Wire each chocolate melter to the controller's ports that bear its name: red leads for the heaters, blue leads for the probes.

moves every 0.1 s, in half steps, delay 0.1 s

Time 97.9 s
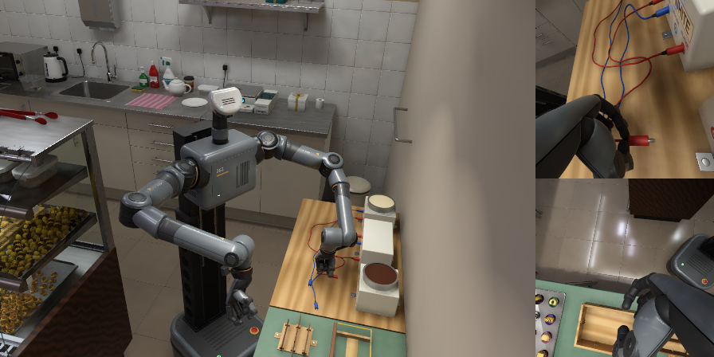C529 R495747476549559436444578529013t517526608i526567609m506544575r487540567e407679521 L575798582512591461525459412000t517464607i524447609m506456568r487459560e576705653

L545512492
L539508493500498500500
L531504493
L523502494
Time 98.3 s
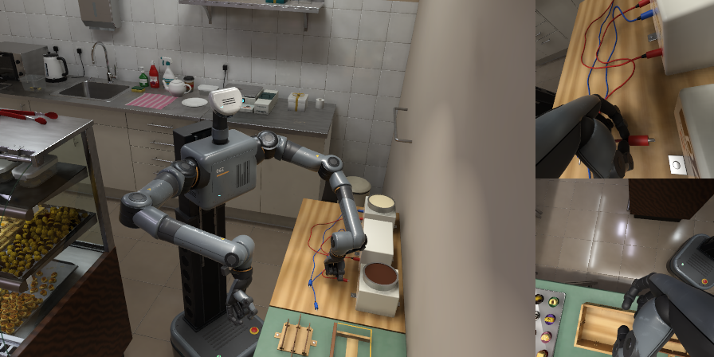C529 R495747476549559436444578529013t517526608i526567609m506544575r487540567e407679521 L585801580513591462526459412000t517464607i524447609m506456568r487459560e575707651

hold
L504498500
hold
hold
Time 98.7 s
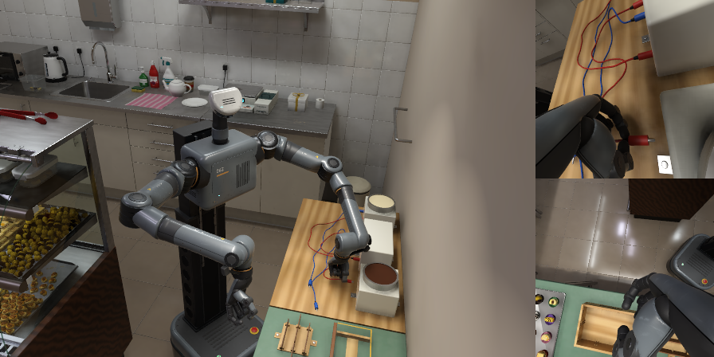C529 R495747476549559436444578529013t517526608i526567609m506544575r487540567e407679521 L588801579513591462526459413000t517464607i524447609m506456568r487459560e575707650

L508500499500502500500
L518500498500504500500
L516500497500504500500
L512500497
